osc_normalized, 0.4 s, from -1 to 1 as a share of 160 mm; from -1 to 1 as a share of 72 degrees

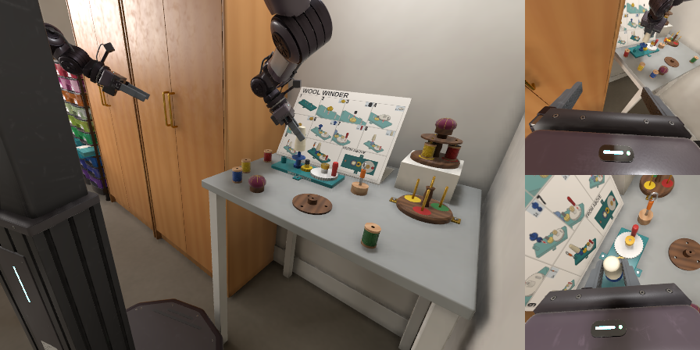R 496 -335 130, 12 -64 -76, -98 -17 0, 33. L 372 195 226, 49 -72 -49, -80 -59 8, 110. Base. Camera -342 -481 347, 87 29 -40, 33 -94 5

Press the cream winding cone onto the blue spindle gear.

[0.001, -0.007, -0.059, 0.000, 0.000, 0.000, 1.00, 0.000, 0.000, 0.000, 0.000, 0.000, 0.000, -1.00, 0.000, 0.000, 0.000]
